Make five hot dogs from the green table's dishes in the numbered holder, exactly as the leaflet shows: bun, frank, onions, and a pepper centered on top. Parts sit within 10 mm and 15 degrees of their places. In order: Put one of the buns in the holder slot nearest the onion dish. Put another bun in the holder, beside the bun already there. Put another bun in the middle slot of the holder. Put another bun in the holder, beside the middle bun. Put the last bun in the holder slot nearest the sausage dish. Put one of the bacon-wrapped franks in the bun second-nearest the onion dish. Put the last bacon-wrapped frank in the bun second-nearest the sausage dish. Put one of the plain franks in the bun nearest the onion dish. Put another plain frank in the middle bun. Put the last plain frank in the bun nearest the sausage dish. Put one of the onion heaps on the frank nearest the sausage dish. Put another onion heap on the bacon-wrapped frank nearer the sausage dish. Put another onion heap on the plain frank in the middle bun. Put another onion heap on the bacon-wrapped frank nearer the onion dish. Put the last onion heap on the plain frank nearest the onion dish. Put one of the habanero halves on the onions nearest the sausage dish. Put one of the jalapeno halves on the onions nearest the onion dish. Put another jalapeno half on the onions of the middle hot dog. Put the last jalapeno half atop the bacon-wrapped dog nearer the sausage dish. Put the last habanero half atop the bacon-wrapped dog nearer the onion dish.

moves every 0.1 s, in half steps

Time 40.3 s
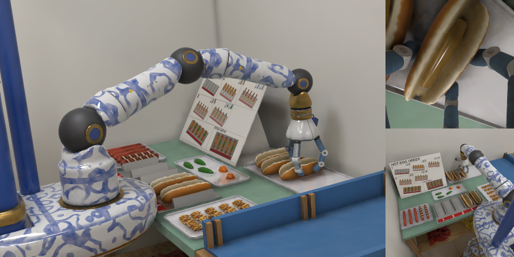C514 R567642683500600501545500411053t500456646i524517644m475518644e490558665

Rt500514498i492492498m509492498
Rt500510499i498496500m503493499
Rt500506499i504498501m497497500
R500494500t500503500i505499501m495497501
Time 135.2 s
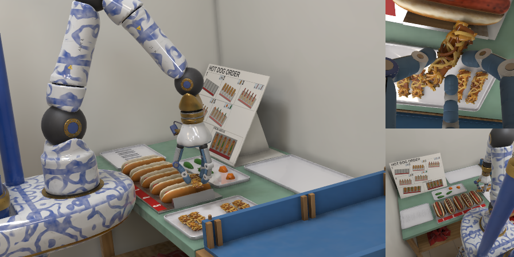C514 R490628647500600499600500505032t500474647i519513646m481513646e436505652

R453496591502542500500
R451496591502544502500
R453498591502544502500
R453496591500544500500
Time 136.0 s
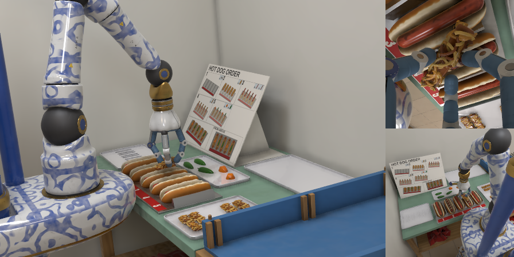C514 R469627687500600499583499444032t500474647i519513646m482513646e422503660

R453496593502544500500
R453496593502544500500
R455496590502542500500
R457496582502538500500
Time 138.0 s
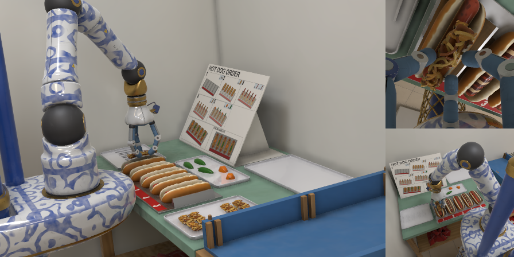C514 R448632727500600499544500410032t500474647i519513646m482513646e412512682

R498516502502500500500
R500510500m504495498
Rt500504498i499498499m501497499
Rt500499499i504500500m496500500
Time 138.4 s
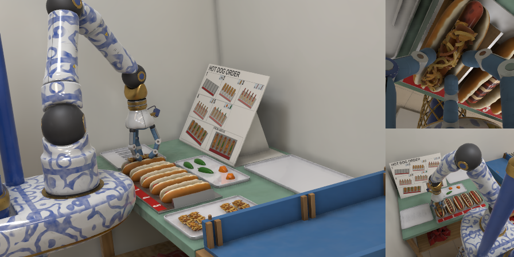C514 R448635728500600500543500410033t500473647i519513646m481513646e412513684

R500500498t500496499i507502500m492502500
Rt500496499i507502500m492502500
Rt500497500i507502501m493502501
Ri503501501m497501500
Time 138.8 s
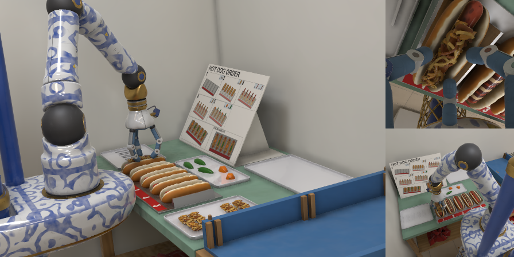C514 R448635728500600500544500410045t500469646i526515646m474515646e412513684

Rm499501500
Ri499500500
Rt500501500
R500498500
R500490500
R498480502
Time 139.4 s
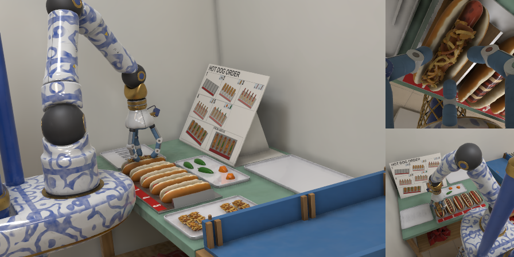C514 R448634728500600500544500410046t500469647i527516647m473516646e412513683

R490484519
R483496535
R488510529
R496514511
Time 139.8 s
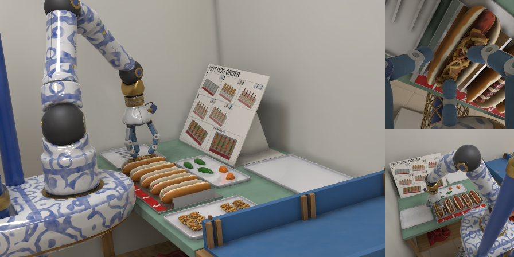C514 R445633733500600500544500410046t500469647i527516647m473516646e410514685

R500510500
R500506498
hold
R500504500500500500500
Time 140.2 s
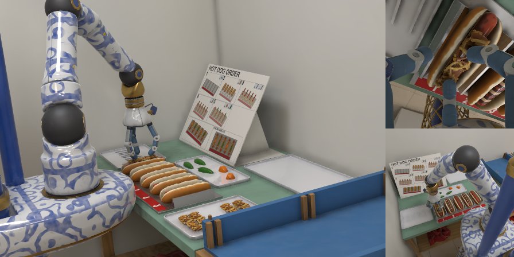C514 R445634733500600500543500410045t500469647i527515646m473515646e410514686

R500502500
R500494498i501501501m500501501
R503484493500502500500t500497500i503502501m497502501
R510476481500508500500t500496500i504502500m496502500
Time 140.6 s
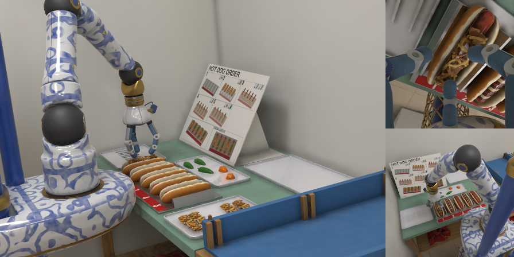C514 R446632732500600500542500409049t500468647i528516647m472516647e410514685

R519474467500514500500t500496500
R531478446500522500500m498501500
R543484427500528500500
R548492415500532500500
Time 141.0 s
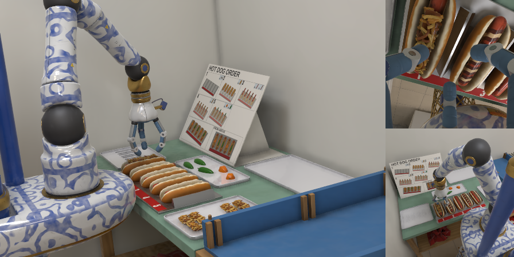C514 R453627719500600501526501403054t500465647i531517647m469518647e412509677

R551498408500534500500
R553500408498536500500
R551500408498536500500
R551500408498536500500
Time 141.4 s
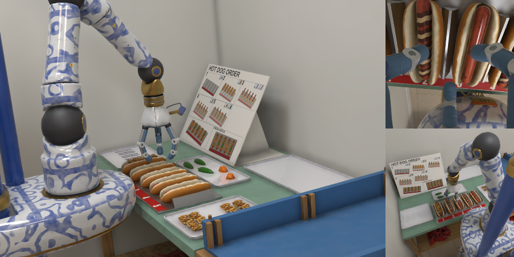C514 R463627702500600501503501400055t500465647i531517647m469518647e417506669

R553500408498536500500
R553498408498538498500
R553500408498538498500
R553500408500536498500
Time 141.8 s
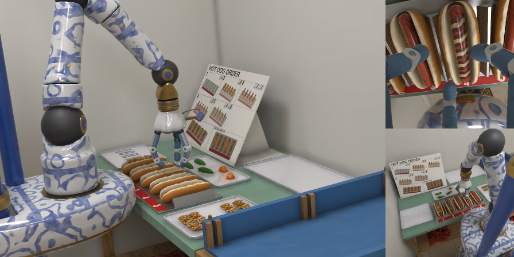C514 R474627682500600501475501403055t500465647i531517647m469518647e422505664

R553500408498536500500
R553500408498536500500
R553500410498536498500
R555498408498536498500e541514511
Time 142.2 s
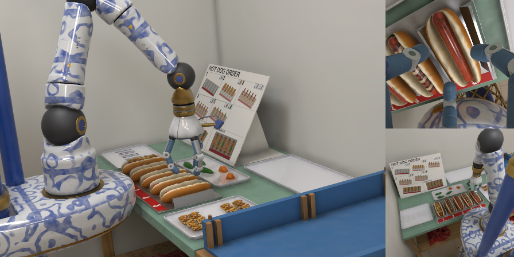C514 R487627660500600501447500415055t500465647i531517647m469518647e430506663

R553498408498536498500e548518512
R553500410498536498500e553520508
R553500408498536498500e560524503
R553500408500536498500e563526498
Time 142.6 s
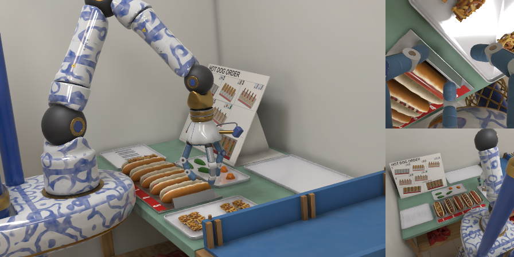C514 R499627640500600500426500433055t500465647i531517647m469518647e441510665

R551500410500534498500e564528494
R547498418498532500500e559528489
R539498430498528500500e550526486
R528500451500520498500e535518490
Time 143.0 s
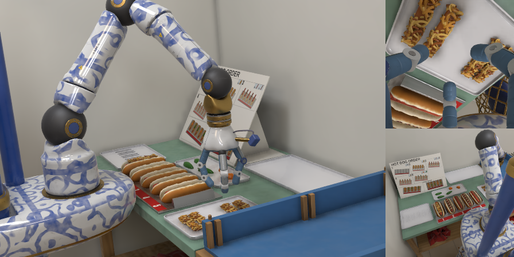C514 R508627623499600501413500451055t500465647i531517647m469518647e454516662

R518500471500512498500
R507500486
hold
hold
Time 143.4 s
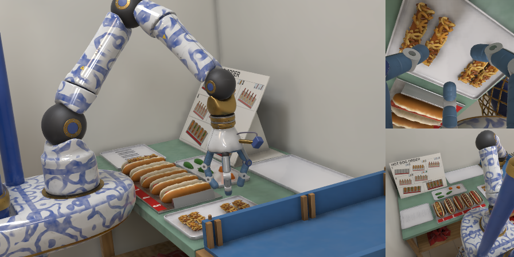C514 R510627620500600500411500454055t500465647i531517647m469518647e458518661

hold
R501506504
R499514506
R499528513500502498500
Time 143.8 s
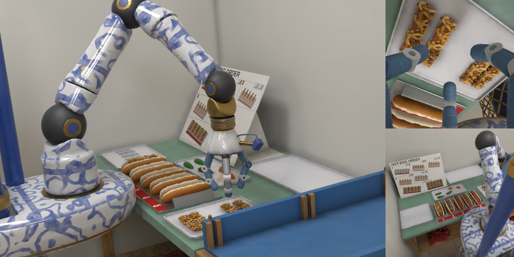C514 R510630622500600500411500454055t500465647i531517647m469518647e458519662

R500540516
R500546518498502500500
R499544515498502500500
R498536511
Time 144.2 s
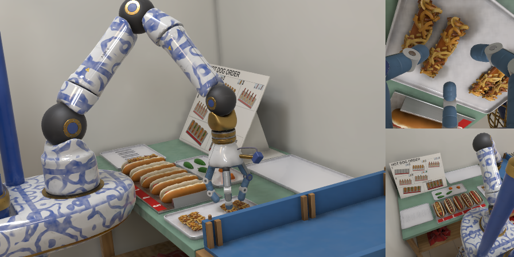C514 R510639625500600499410499456055t500465647i531517647m469518647e462522664

R499526506
R500516502
R500508500
R496506499
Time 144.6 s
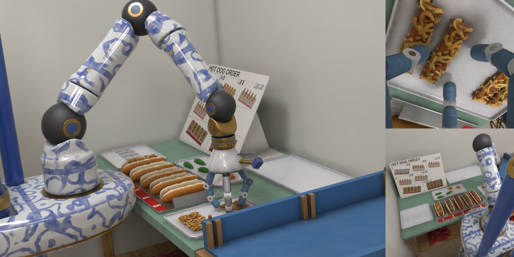C514 R510642625501600500410500456054t500465646i531517647m469518647e464524664

R491504498500500500500
R487504495
R482504492
R484504491
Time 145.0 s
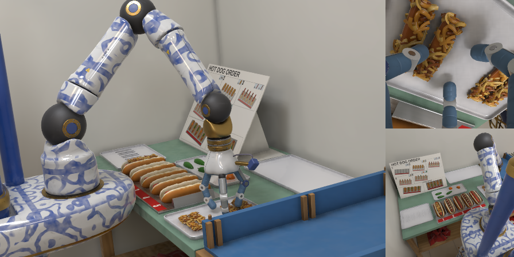C514 R507642624501600500410501456055t500465647i531517647m469518647e463523663

R488502494
R495502497t500501500
R500504500
R505506503
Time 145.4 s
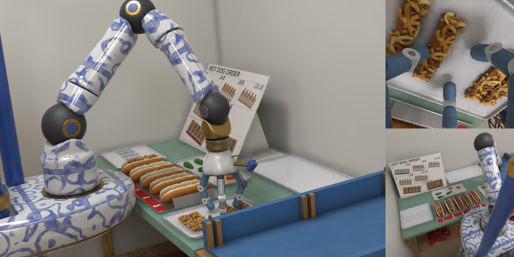C514 R506643624501600500410501456054t500465646i531517647m469518647e463522663

R505508503
R504510501
R502512500
hold
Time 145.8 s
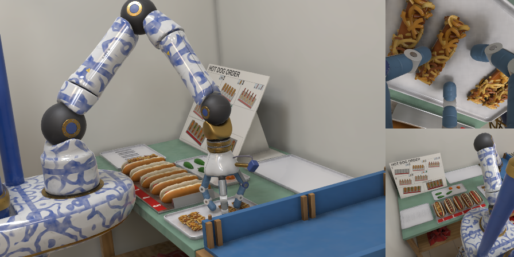C514 R507643624502600500410501456053t500468645i531517647m469518647e463523663

Rt500497502
Rt500496502
Rt500495503
hold
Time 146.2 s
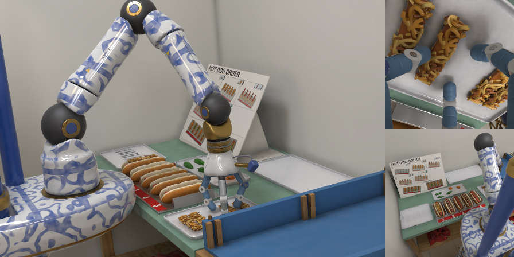C514 R507643624502600500410502456054t500467646i531517647m469518647e463523662

Rt500494503
hold
Rt500501500
Rt500502499
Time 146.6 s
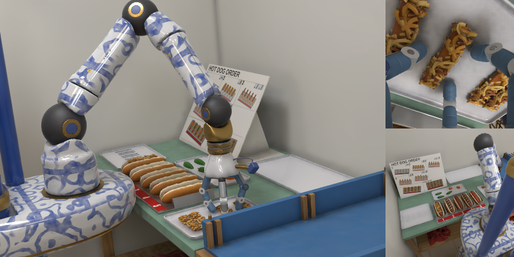C514 R507644624501600500410501456057t500462648i531517647m469518647e464524663

Rt500503498
hold
hold
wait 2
R500490500
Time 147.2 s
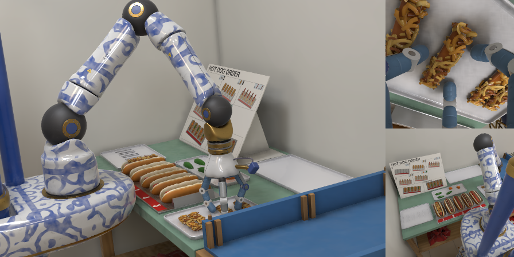C514 R507644624500600499410500456055t500465646i531517647m469518647e464524663

R500478500
R502460500
R505446497
R513440493
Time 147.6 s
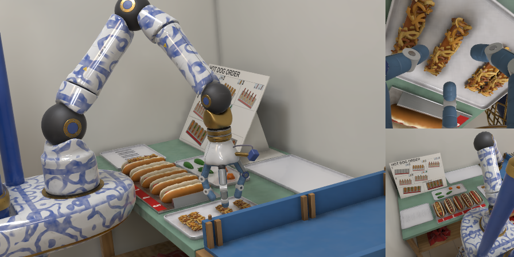C514 R508635624501600499410500456055t500465646i531517647m469518647e460520663

R516444490
R518460488
R516476490
R509490494
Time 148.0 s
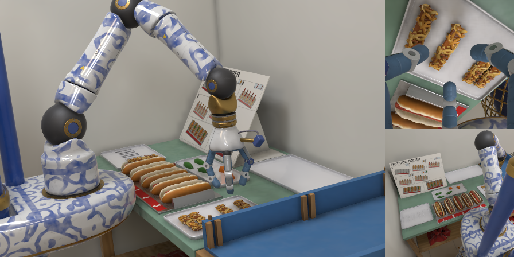C514 R511627622501600499410500456055t500465646i531517647m469518647e457518662

hold
R500500500
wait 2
R497508503500502500500
R493522506
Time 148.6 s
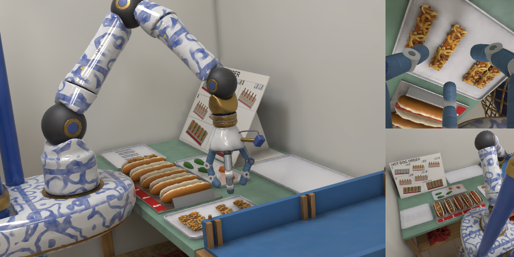C514 R511628622500600499410500456055t500465646i531517647m469518647e458518663

R488538509500502500500
R486550511500502500500
R486554511502502500500
R488552509502502500500
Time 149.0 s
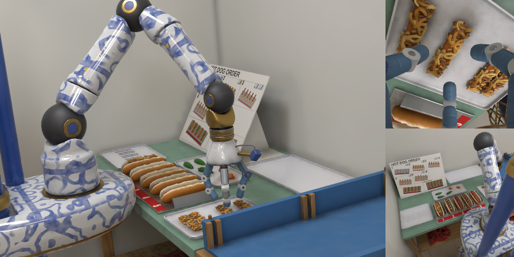C514 R509636624500600500409500458055t500465646i531517647m469518647e461521663

R491542506500502500500
R497530503
R500518500
R500510498
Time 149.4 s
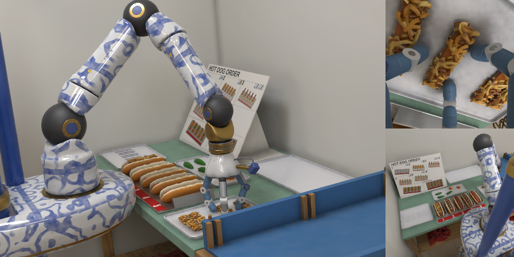C514 R507645625500600500409500459055t500465646i531517647m469518647e465524663

R500506500m501500500
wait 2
R500502500i499500500
R500498500t500502500i498499500m502499500
R500496500t500508500i493496500m507497500
Rt500511500i490494500m510495500
